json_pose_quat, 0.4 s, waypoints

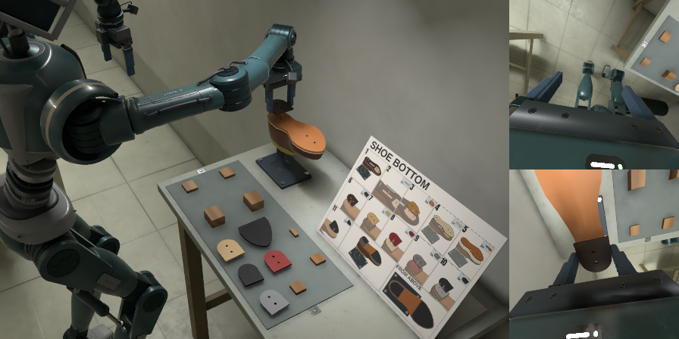R 609 -242 228, 1 0 -100, -98 21 -1, 58. L 328 131 316, 0 0 -100, 0 -100 0, 110. Base. Camera -353 -1172 1077, 53 57 -63, 73 -68 0
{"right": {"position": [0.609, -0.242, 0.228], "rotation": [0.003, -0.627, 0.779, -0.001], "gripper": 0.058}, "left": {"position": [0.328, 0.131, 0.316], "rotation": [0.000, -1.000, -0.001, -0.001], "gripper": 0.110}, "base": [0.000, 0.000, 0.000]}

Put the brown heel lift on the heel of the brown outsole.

{"right": {"position": [0.617, -0.233, 0.219], "gripper": 0.050}, "left": {"position": [0.328, 0.130, 0.316]}}
